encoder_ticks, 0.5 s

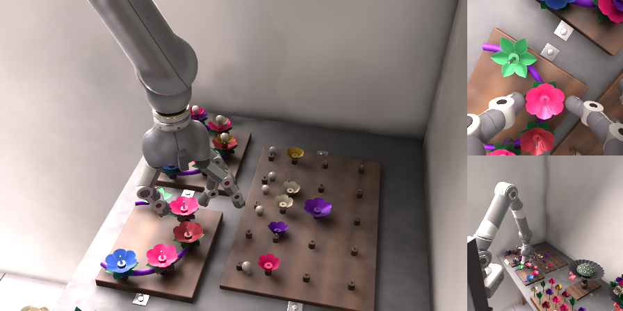R joints 34 29 15 127 -25 27 4, 461 -150 869, 4 -1 -100, 96 -27 4, 52, tips 0 -38 176, 30 98 175, 0 37 178, -30 95 176. Torso joints 776. Base. Camera 125 -850 1565, 43 67 -61, 84 -54 0
2436,2373,2219,3498,1767,2355,2095,52,0,-38,176,30,98,175,0,37,178,-30,95,176,776,0,0,2048

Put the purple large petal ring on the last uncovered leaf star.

2469,2400,2252,3388,1750,2461,1969,70,0,-48,176,30,122,160,0,45,178,-30,124,158,776,0,0,2048
